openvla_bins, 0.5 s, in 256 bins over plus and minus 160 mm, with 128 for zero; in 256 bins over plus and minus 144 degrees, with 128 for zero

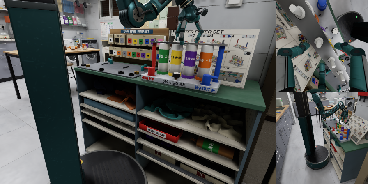R 234 -245 743, -4 95 31, -100 -6 6, 81, tips 0 -49 153, 42 24 152, -42 24 152. Base. Camera 983, 2 -94 -35

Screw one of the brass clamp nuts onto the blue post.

113 94 126 129 126 127 139 128 128 128 128 128 128 128 128 128 128 128 128
